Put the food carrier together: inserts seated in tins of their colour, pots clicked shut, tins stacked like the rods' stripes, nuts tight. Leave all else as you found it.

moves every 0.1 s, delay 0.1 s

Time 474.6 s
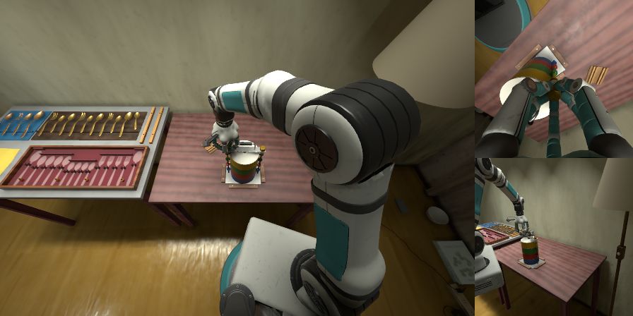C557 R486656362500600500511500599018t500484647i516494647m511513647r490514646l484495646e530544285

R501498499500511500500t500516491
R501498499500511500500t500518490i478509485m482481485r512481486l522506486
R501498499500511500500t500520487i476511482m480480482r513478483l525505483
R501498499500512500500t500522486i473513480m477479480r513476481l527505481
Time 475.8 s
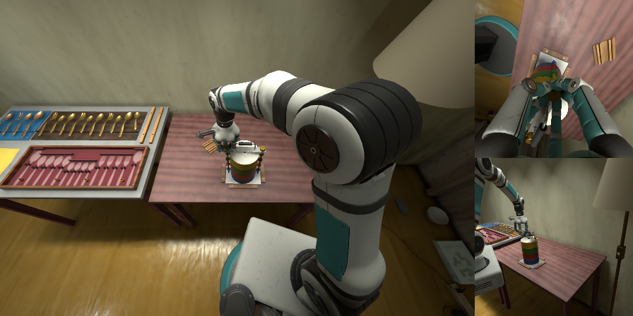C557 R486657362500600501557500582017t500484647i513490646m515509646r495516645l484499646e530544284

R501497499500507500500
Rt501522486i479523480m468488481r504470480l530492480
hold
Rt501522486i479523480r504469480l530492480
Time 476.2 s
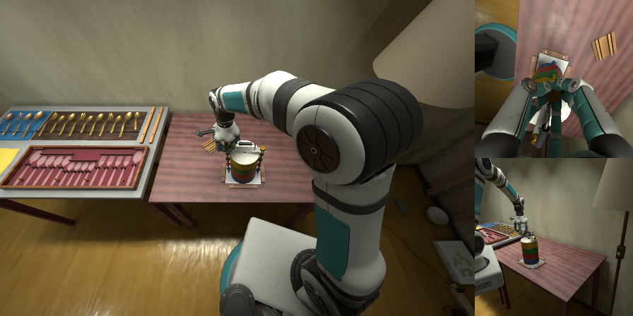C557 R486657362500600501561500579017t500484647i513491646m512512646r494516645l484497646e530544284

Rt501517490i481516485m479485485r507476485l525498485
Rt500506497i494505496m493495496r502492496l509499496
R501496498t500499500i500499500m501500500r501500500l500501500
R501497498500500500500i501500500r500501500
R501498499500495500500m499501499l500500499
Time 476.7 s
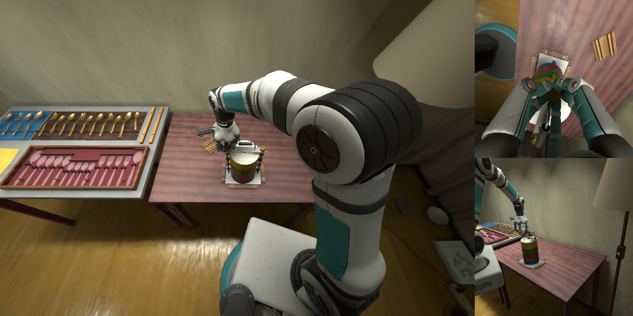C557 R486656362500600500562500579021t500482647i515489647m515512647r494517646l482498647e530544284

R501499499500481499500t500500499i500501499m499501499r499500499l500499499
R501499499500468499500t500498499i502501499m500503499r498501499l498498499
R501499499500464500500t500493499i507500499m502506500r494505500l494496500
R501499499500467500500t500492499i509501499m502507500r492505500l492495500
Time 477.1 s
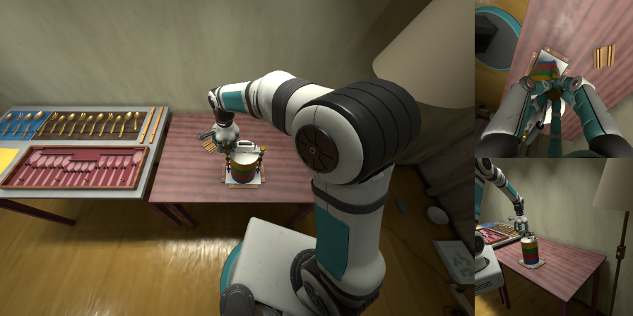C557 R486656363500600500531500595024t500480647i517490646m514514646r492518646l481496646e530544285

R501499498500479500500t500495500i507501500m501505500r494502501l495497501
Rt500499500i503501501l499499501
Ri500501501m499501500
Rr500499500l501500500
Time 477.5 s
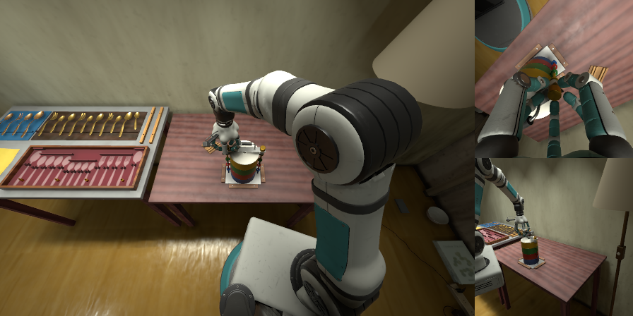C557 R486656362500600500506500600035t500474646i524491646m515520646r485521646l476493647e530544284

R500499499500500500500t500501500m499500500r500498500l502500500
R500499499500496500500t500504500i497502500m497497500r502496500l505501500
R501498498500493500500t500504500i496502500
Rt500504500i496502500m497496500r503496500l505502500
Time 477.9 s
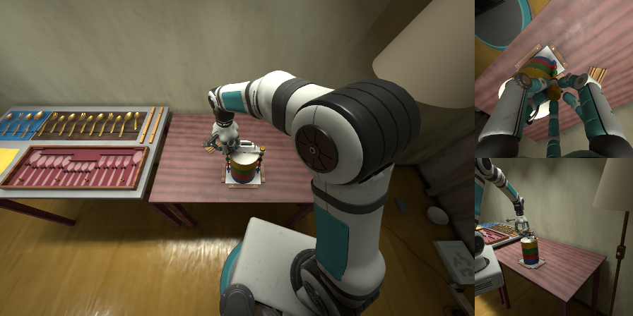C557 R486656362500600500501500600029t500478646i522493647m513519646r487518647l479493647e530544284

R501499499500499500500t500504500i495501500m497496500r503496500l506502500
Rt500504500i495501500m498496500r503496500l506502500
Rt500504500i495501500m497496500r503496500l506502499
R501499498500504500500t500505500i499500500m500500499r500499500l501500499
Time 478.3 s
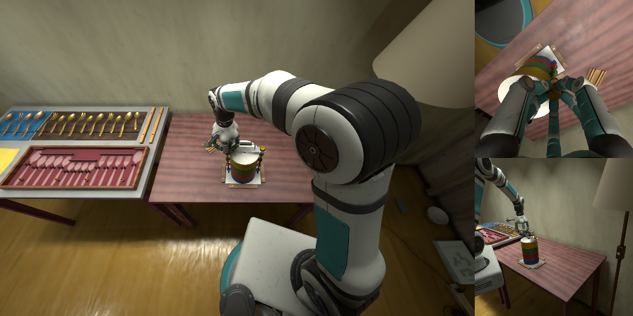C557 R486656362500600500500500600022t500482647i518494647m512516647r489515647l483495648e530544285

R501499498500509500500t500504498i493503496m495494496r504494496l508503495
R500500499500511500500t500511493i482506489m489485489r511485489l519506488
R500499499500511500500t500518487i473509480m482477481r517476480l529508480
R501498499500511500500t500519488i472510480m482476480r517475480l530507479
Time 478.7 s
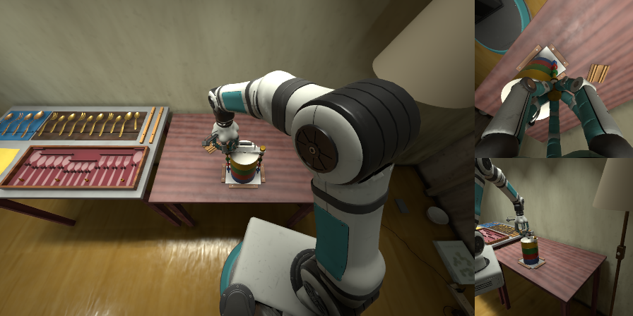C557 R486656362500600500515500599018t500484645i516493646m512514646r491514646l485497646e530544285

R501498499501511501500i473511480m481478480r515476480
R500497499501512501500i474513481m480479481r514476481l529504481
R500497499500512500500i474514481m479480481l529503481
R500497499500511500500i474515481m478480481r513475481l529501481
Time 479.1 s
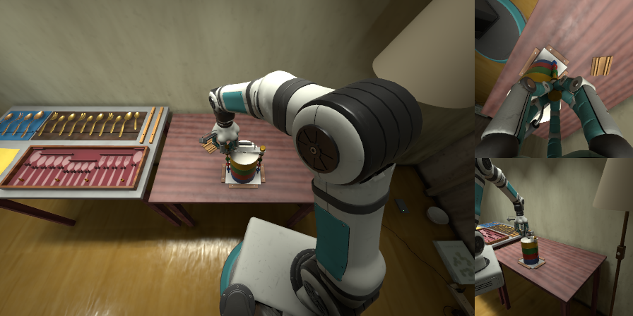C557 R486657362500600500532500595017t500484645i516492646m513512646r493514646l485499646e530544285

R500497499500511500500m477481481r512475481l530499481
R500497499501512500500
R500497499501512500500i474516480m475483481r510474481l530498481
R500497499500511500500
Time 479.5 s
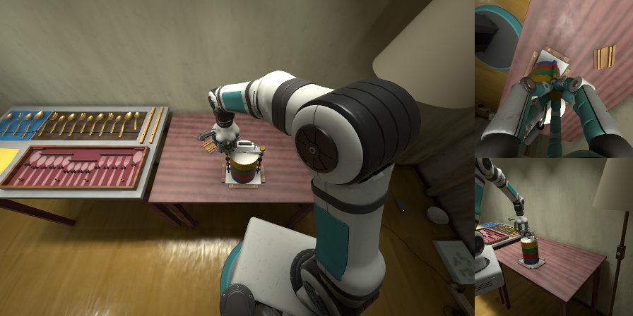C557 R486657362500600500547500588018t500484645i516491646m515511646r495515646l486498646e530544285

R500497499500512501500i475518480m473484481r508473481l529498481
R500497499501512501500
R500497499501511500500i475519480m472485481r508472481l529497481
R500497499500508500500
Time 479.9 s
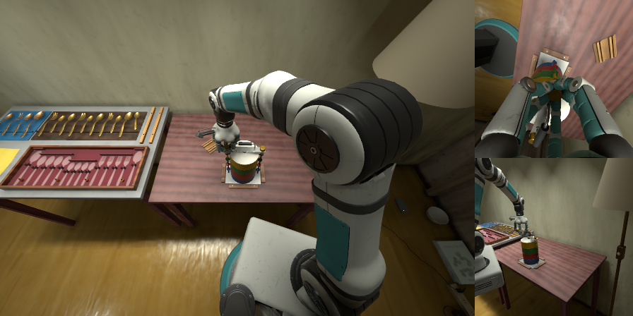C557 R486657362500600500560500580018t500484645i516491646m515511646r494515646l486498646e530544284

Rt501518488i476520479m471485480r507472481l530495481
hold
Rt501518489i476521480m471486480r506471481l530495481
Rt501514492i479513485m478486485r509479486l523500486
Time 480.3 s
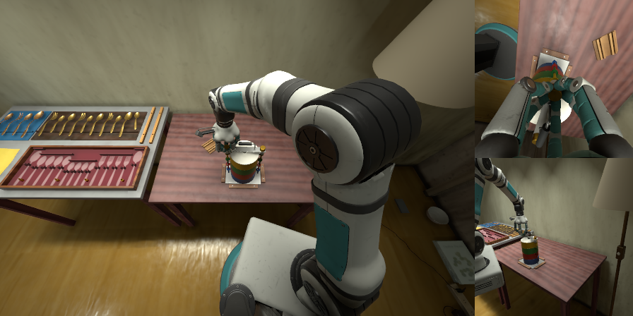C557 R486657362500600500562500579017t500484645i516492646m514512646r494515646l486497646e530544285

Rt500505497i493506496m492495496r502492496l509499496
R500496499t500499500i500499500m501500500r501500500l500501500
R500497499500499500500i501500500r500501500l500499500
R500498499500495500500m500501499r500500499l500499499
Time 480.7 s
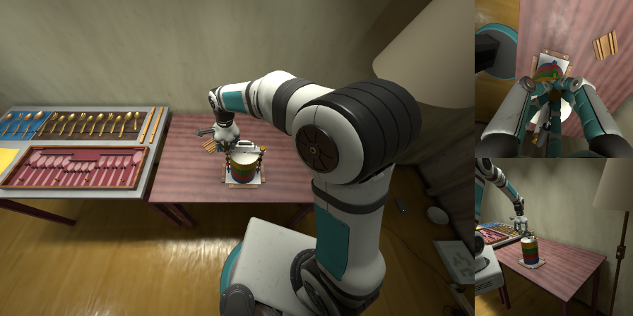C557 R486656362500600500561500579022t500482646i517490647m516513646r493517647l483498647e530544285

R501499499501482500500t500500499i501501499m500501499r500500499
R501499499501468500500t500497500i503500500m501502500r499501499l499498499
R501498499500463500500t500494499i506500499m502505500r495504499l494497499
R501499499500466500500t500493500i506500500m500506500r493504499l492496499
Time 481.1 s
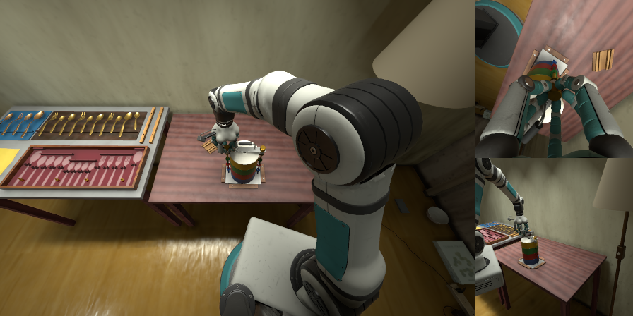C557 R486656363500600500524500597026t500479646i520491646m517515646r491519646l482495646e530544284

R501499498500480500500t500496500i504501500m499505500r494502500l494497500
R501499498t500498501m498503501l497498501
R500499499500499500500r499500501
hold
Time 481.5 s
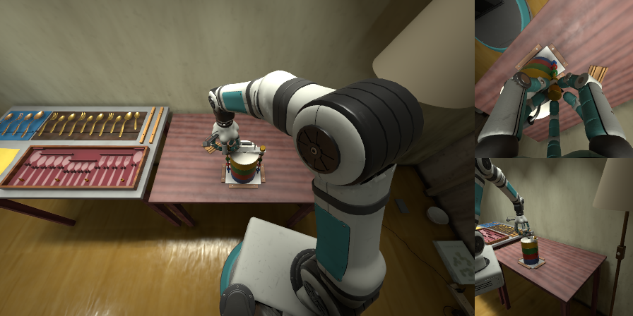C557 R486656362500600500506500600034t500475646i524492646m515520647r486521646l476492646e530544284

hold
R501499499500497500500t500501500m499499499r500499500l501500500
R501499499500493500500t500504500i497502500m497496499r502496500l504501500
R501499499500495500500m497496500
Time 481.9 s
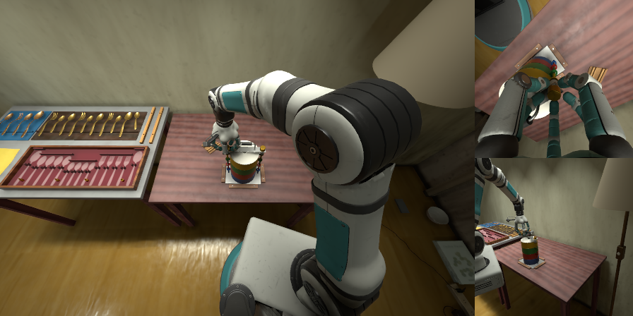C557 R485656363500600500501500600032t500476646i523492646m514519646r486520646l477492646e530544285

Rt500504500i496501500r502496500l504501500
Rt500504500i496501500m497497500r503496500l505502500
Rt500504500i496501500m497496500r503496500
R500499499500504500500t500504500i496501500m497496500r503496500l505502500
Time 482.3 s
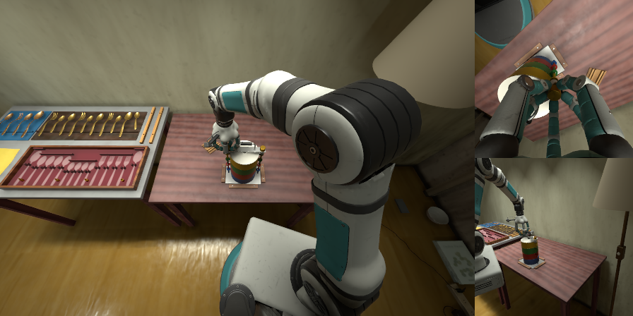C557 R486656363500600500500500600022t500481646i519494646m512516647r489515647l482494647e530544285

R501499499500509500500t500501500i496501500m500500499r501500500l505502500
R501499499500511500500i499501500m498498499r502498499l502501499
R501499498500511500500t500509496i489504494m491489493r508489493l512504493
R500499499500511500500t500516490i479508485m484480485r513480485l522506485
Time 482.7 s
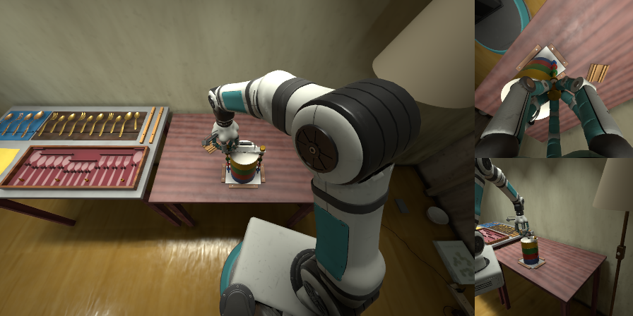C557 R486656363500600500515500599020t500482647i517494647m512514647r490515647l483495647e530544285

R500499499500511500500t500521487i473510480m480475479r516474479l528507480
R501498499500511500500i474511481m481477479r516476480
R501498498500511500500t500519488i476512482m481478481
R500497498500511500500i476513482m480480481r514477482l527505481
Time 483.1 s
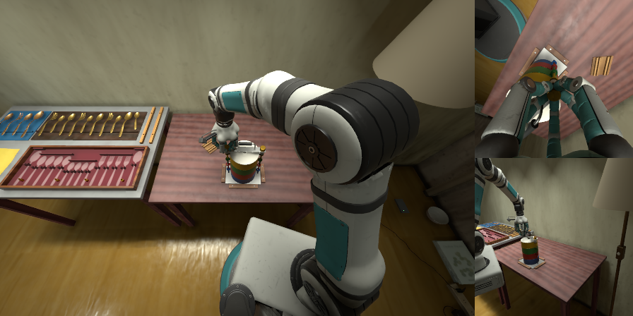C557 R486657362500600500531500595017t500483646i515492645m512511646r492514646l484497646e530544285

R500497499500511501500i476514482r513476482l527504481
R500497499500512501500
R500497499500512500500i477517482m477482481r511475482l527501482
R500497499500512500500
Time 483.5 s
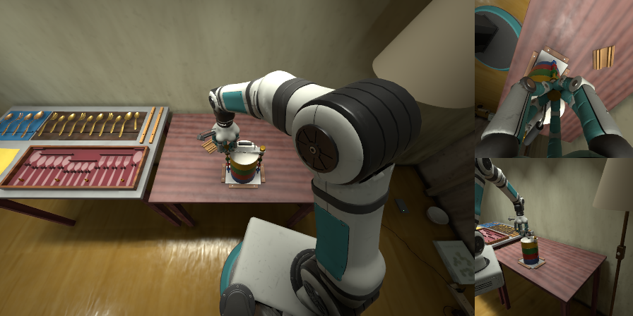C557 R486657362500600500547500588017t500483646i515490645m514510646r494515645l484498645e530544285

R500497499500512500500i478519481m475483481r509474482l528498482
R500497499500512500500i478520482m474484481l528496482
R500497499500511500500i478521481r508473482l529494482
R500497499500507500500
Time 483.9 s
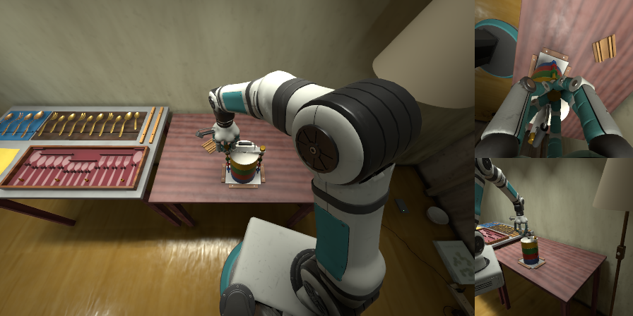C557 R486657362500600500560500580017t500484646i515490645m514510646r494515645l484499645e530544284

Ri479522481m473485481r507472482l529493482
Rt501519488i479522481r506472482l529492482
Rt501519488i479523481m472485481l529491482
R500497499500502500500t501515491i480514485m480485485r508479486l524496485
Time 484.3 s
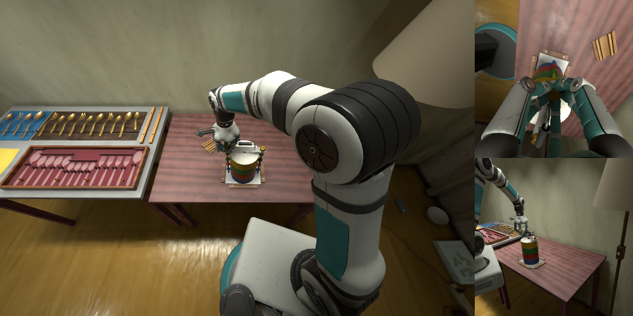C557 R486657362500600500561500579017t500483646i516493645m513511646r494515645l484498645e530544284

Rt500505497i493505496m493496496r502492496l508499496
R500496499500501500500t500499500i500499500m501500500r501500500l500501500
R500497499500499500500r500501500l499500500
R501498499500495500500i501500500m500500499
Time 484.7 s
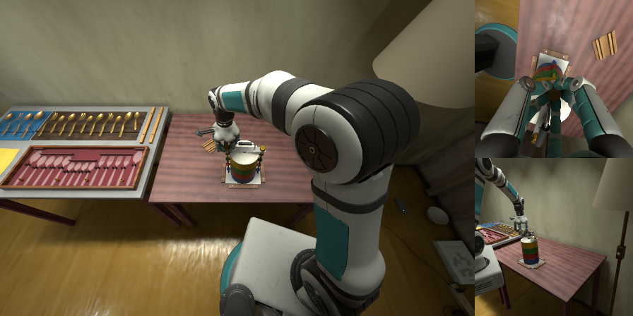C557 R485656363500600500561500579021t500481646i516491646m515512647r493517647l482499646e530544285

R501498498500482500500t500500499m500501499r500500499l500499499
R501499498500469500500t500498499i503500499m501502499r499501499l499498499
R501499499500464500500t500494499i506500499m503506499r495504499l495496499
R501499499500466500500t500493500i506500500m501507500r494504499l494495500
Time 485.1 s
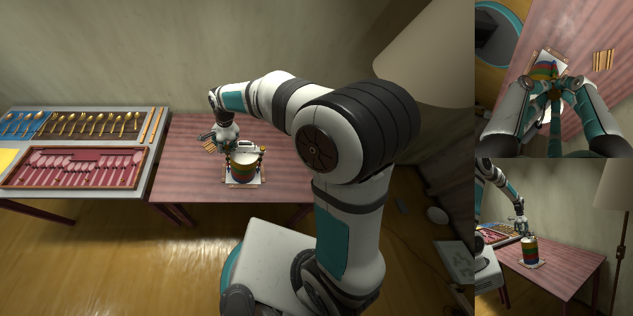C557 R485656363500600500525500597025t500479645i519491645m516514646r491518646l480497645e530544285

R501499498500479500500t500496501i505501501m500506501r494503501l496496501
R501499498500493500500r497501501
Ri501501501m499501501
hold
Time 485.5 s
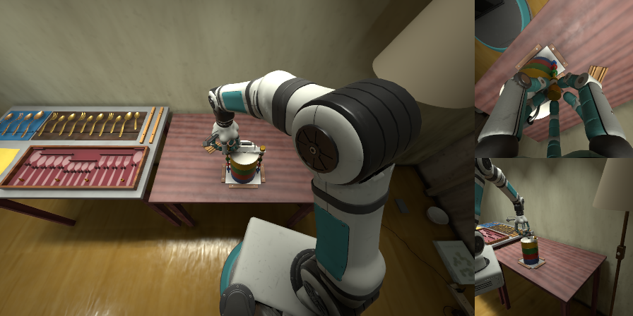C557 R486656363500600500507500600034t500475646i524492646m515520647r486521646l476493646e530544285

R500499499500500500500t500501500m498499500r500499500l501500500
R501499499500496500500t500504500i496502500m497496500r502496500l504501500
R501499499500493500500t500504500m496496500
R501499499500495500500t500504500i495502500m497496500r502496500l504501500
Rt500504500i495502500m496496500r502496500l505501500
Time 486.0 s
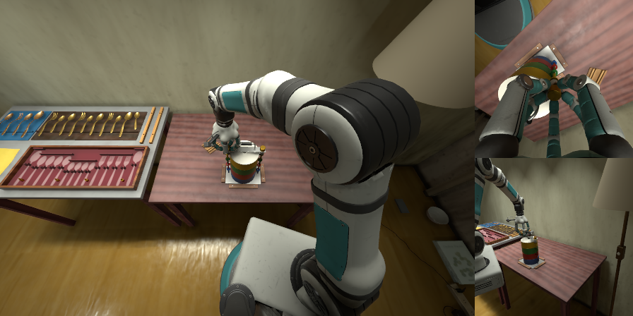C557 R486656363500600500500500600026t500479646i520493647m512517647r487517646l479493647e530544285

Rt500504500i495501500m499499499r503496500
R501499498500501500500t500504500i495502500r503496500l505502500
R501499498500505500500t500499500i500500499m500500499r503496500l505502500
R501499499500509500500t500503498i493502496m496494497r503495497l505502497
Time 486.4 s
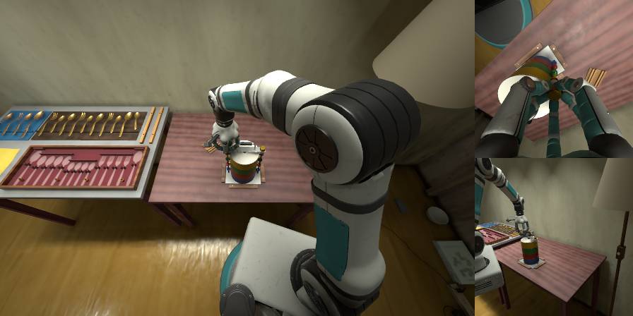C557 R486656362500600500503500600022t500482647i518494648m512516647r489515647l483494647e530544285

R501499499500511500500t500511493i482505489m489485490r510486489l515505490
R500499499500511500500t500519489i473509482m484478483r514479482l524507483
R500498498500511500500m484480484r513479484
R501497498501511501500t500519489i473511481m483479483r513477482l525506482
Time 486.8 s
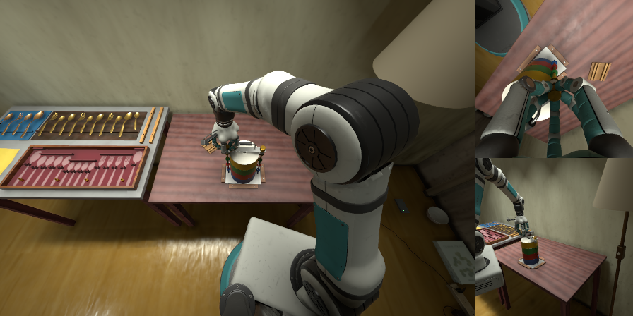C557 R486657362500600500519500598018t500483645i516493646m511513646r492514646l485496646e530544285

R501497499501511501500t500519488i473512480m482478482r513476481l526505481
R501497499500511500500m482479482
R501497499500511500500i474514481r511475482l527503482
R500497499500511500500
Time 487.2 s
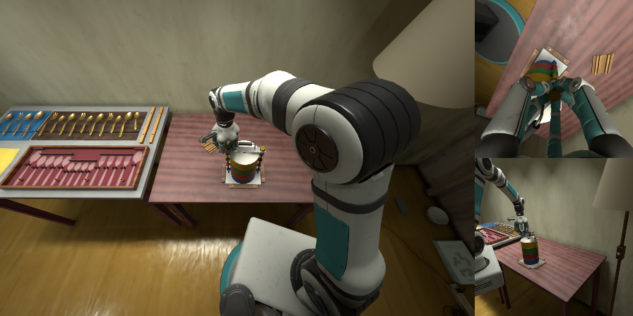C557 R486657362500600500535500594017t500483645i515491646m512512645r494515645l485497645e530544285

R500497499500512500500i475516480m479482482r509474482l527501482
R500497499500512500500
R500497499500512500500i476519480m477483483r507473482l527498482
R500497499500512500500i476520480m476484483l528497482
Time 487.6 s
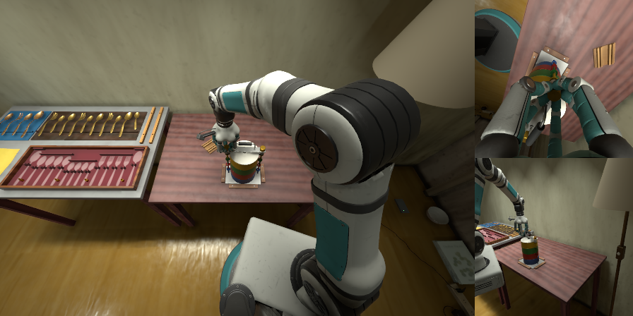C557 R486657362500600500551500586017t500483645i514490646m514510645r494515645l485498645e530544285

R500497499500512500500
R500497499500511500500i477522479m475485482r507473482l528495482
R500497499500507500500t501519488i477523479m474486482r506472482l528493482
Rt501519488i477524479r505472482l528492482
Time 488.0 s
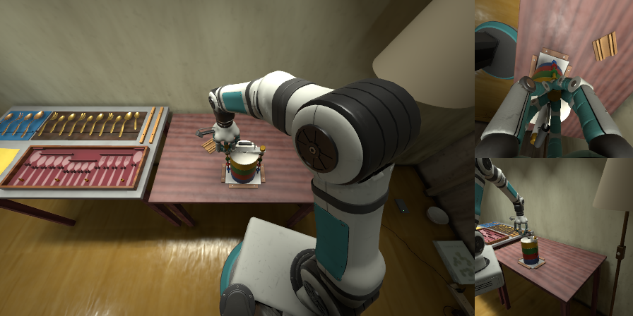C557 R486657362500600500561500579017t500483645i514490646m514511645r494515645l485498645e530544285

R500497499500502500500
Rt501519488i478526479m474486482r505471482l529491482
hold
R500496499t500511494i484514489m485491491r504483491l517499491
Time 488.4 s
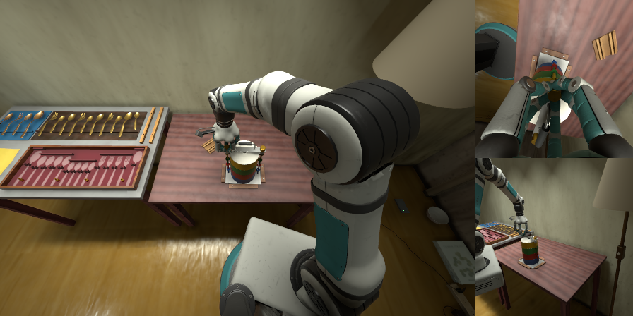C557 R486657362500600500562500579017t500484645i514490646m513511646r493514645l485497645e530544285

Rt500501499i498501499m499499499r501498499l502500499
R500496499500501500500t500499500i500499500m501500500r500501500l499500500
R501497499500499500500i501500500
R501498498500490500500t500500499m500500499r499499499l501499499
